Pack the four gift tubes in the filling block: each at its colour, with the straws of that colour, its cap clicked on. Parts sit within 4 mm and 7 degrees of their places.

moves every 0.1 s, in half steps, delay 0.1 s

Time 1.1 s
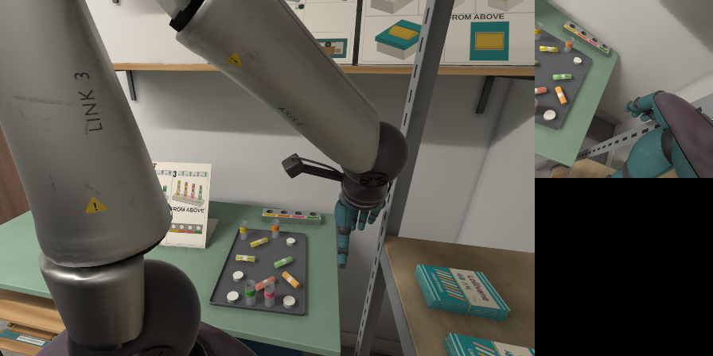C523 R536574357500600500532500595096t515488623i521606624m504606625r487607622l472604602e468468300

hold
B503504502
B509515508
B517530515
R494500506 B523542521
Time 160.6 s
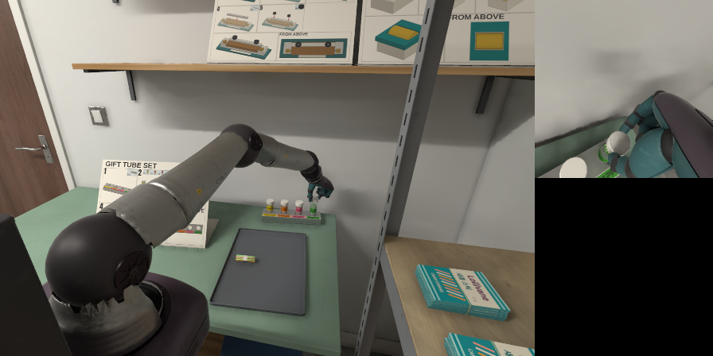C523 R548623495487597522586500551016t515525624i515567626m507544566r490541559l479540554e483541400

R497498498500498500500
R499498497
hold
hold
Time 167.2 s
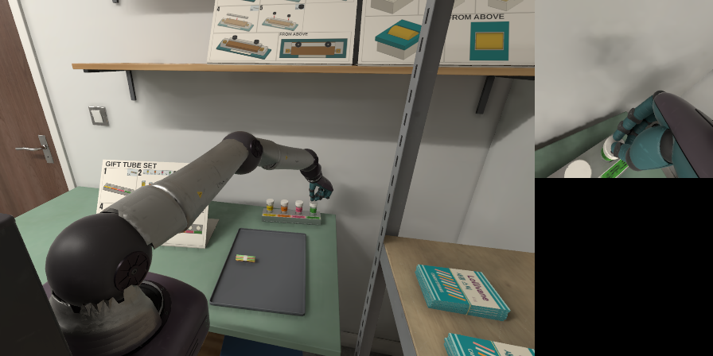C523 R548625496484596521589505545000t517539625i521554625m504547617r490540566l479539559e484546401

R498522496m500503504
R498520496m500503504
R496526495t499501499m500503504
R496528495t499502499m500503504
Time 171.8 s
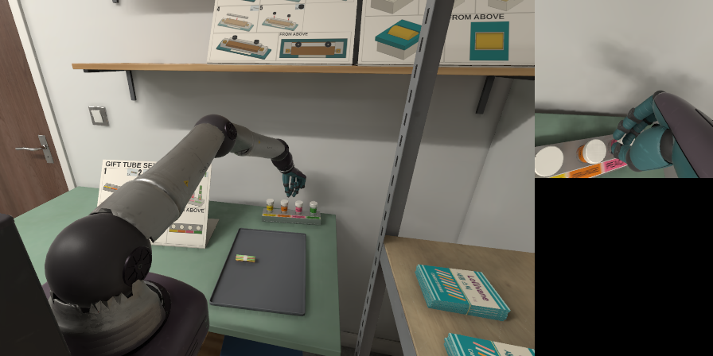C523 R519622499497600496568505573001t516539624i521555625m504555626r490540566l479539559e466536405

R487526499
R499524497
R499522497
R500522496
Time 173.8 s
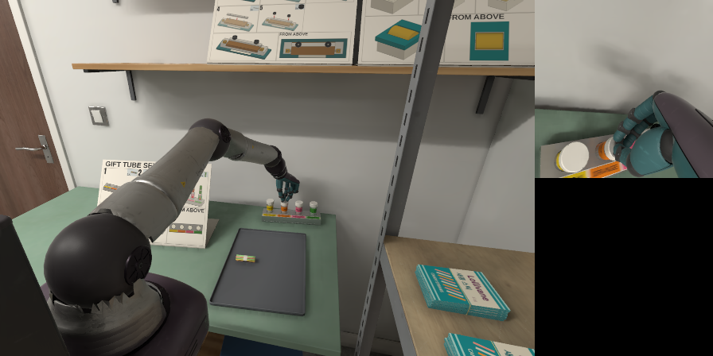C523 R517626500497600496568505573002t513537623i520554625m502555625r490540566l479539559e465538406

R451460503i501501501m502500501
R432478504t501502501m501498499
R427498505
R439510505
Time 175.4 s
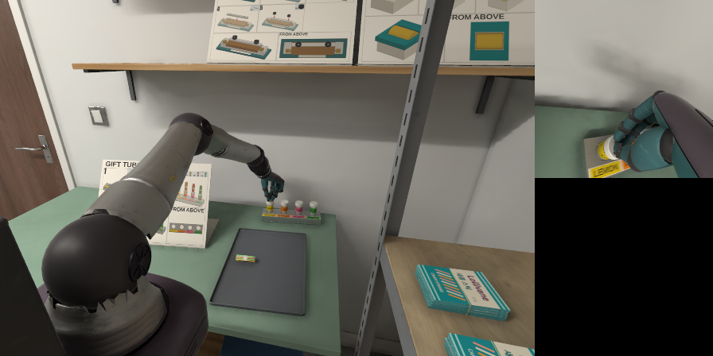C523 R502627502497600497568504573000t513539624i520554625m504553625r490540566l479539559e455537407

Ri502503502m499506503
Rt502500500i500500501m500502500
Rm499504500
Ri499500500m499505501
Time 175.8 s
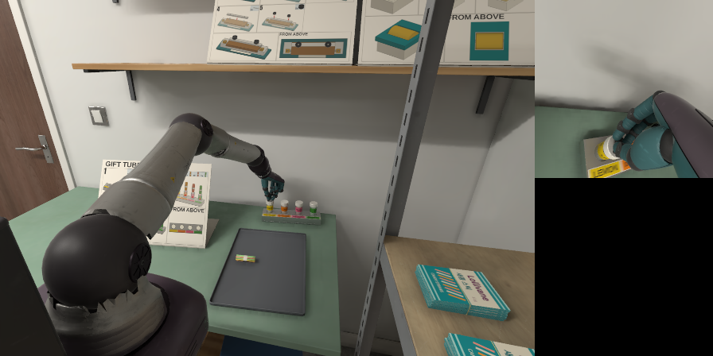C523 R502627502497600498568503573000t514539624i521552625m504554625r490540566l479539559e455537407

Ri499502500m500503501
R502514489t501500500i500501500m500501501
R503496490t501500500m500499500
R503474483t500497500i501503500m500499500
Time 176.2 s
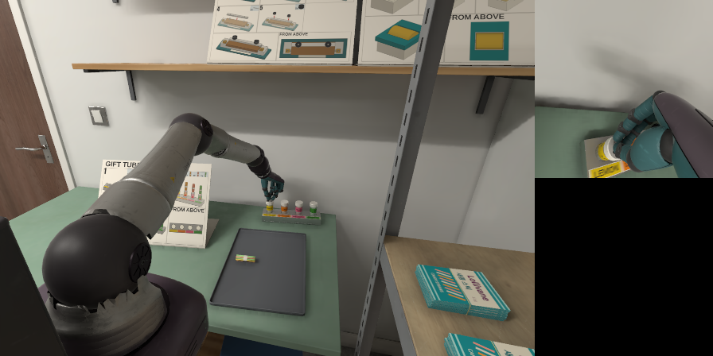C523 R502627502497600497568504573000t514539624i521552625m504554625r490540566l479539559e455537407

R503450472t500495500i501505500
R502426443503500499500t500487500i499514501m501488483
R504416409504500498500t501479500i498522501m502485469
R502422384505500496500i496518500m501490464
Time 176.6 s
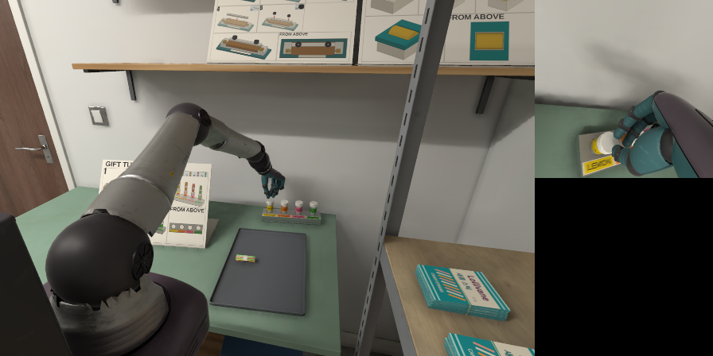C523 R503617494497600498568503573013t514526624i520567626m505542606r490540566l479539559e453522403

R502430377505500496500i496510500m501498476
R502450392i496503500m501502486
R502468415501500498500i498501500m500503491
R503486445
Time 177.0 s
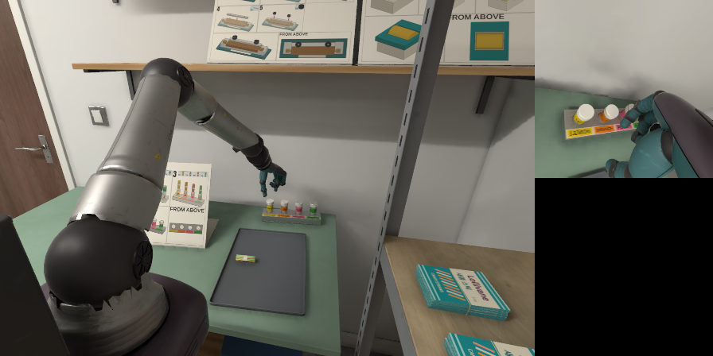C523 R503608477499600500568500573028t515516624i516577626m506541580r490540566l479539559e449504392

Rm500502496
R502500489
hold
hold
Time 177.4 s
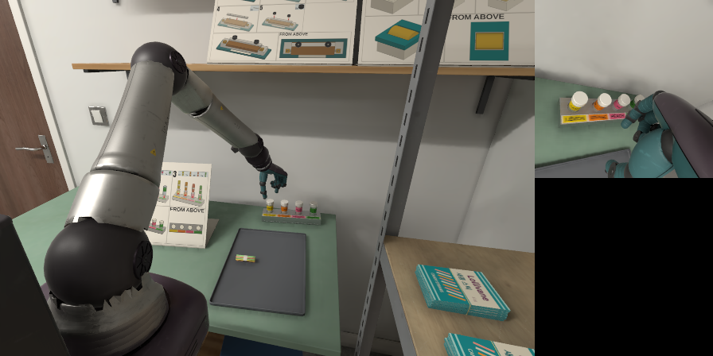C523 R503607473500600500568500573030t515516624i515577625m506543575r490540566l479539559e448502391

hold
hold
hold
R504498498
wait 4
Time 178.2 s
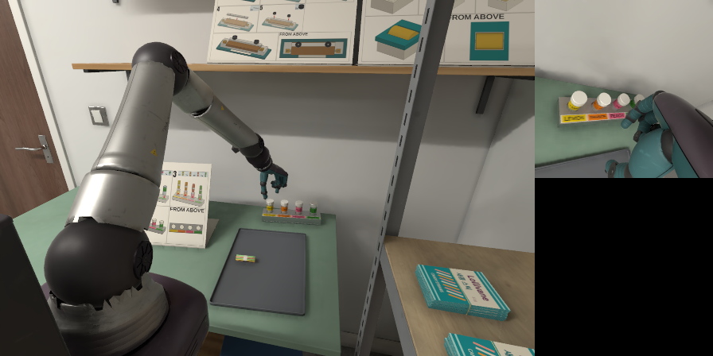C523 R503607473500600500568500573030t515516624i515577625m506543575r490540566l479539559e449502391

hold
hold
hold
hold
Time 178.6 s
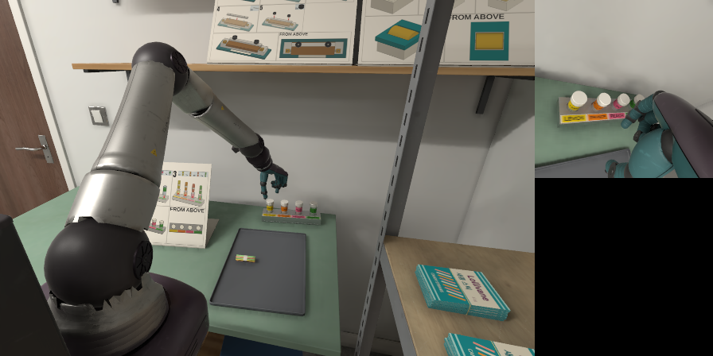C523 R503607473500600500568500573030t515516624i515577625m506543575r490540566l479539559e449502391

hold
hold
hold
hold
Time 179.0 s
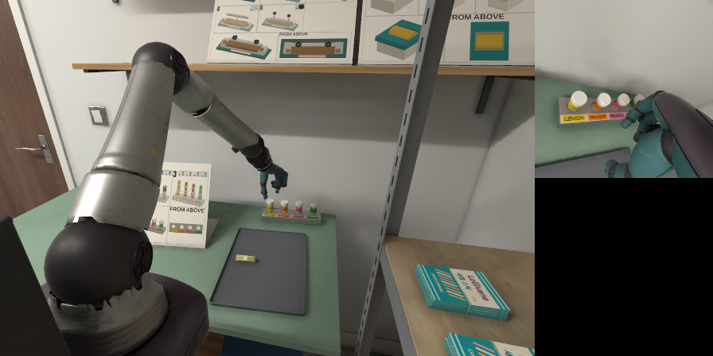C523 R503607473500600500568500573030t515516624i515577625m506543575r490540566l479539559e449502391

done
